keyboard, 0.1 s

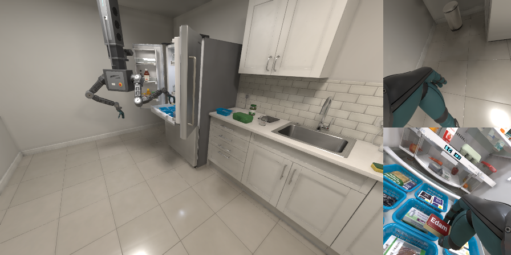R -257 467 1943, 9 100 3, 89 -10 44, 28, tips 14 21 125, 21 63 125, 4 64 126, -13 64 122. L -1115 783 2138, -8 94 -34, -22 -35 -91, 96, tips 15 12 123, 21 -106 124, 4 -106 125, -13 -107 122. Base. Camera 1472, 1 40 92, 100 -3 0

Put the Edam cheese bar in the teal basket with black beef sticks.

R> x15 B 3 3 1.1
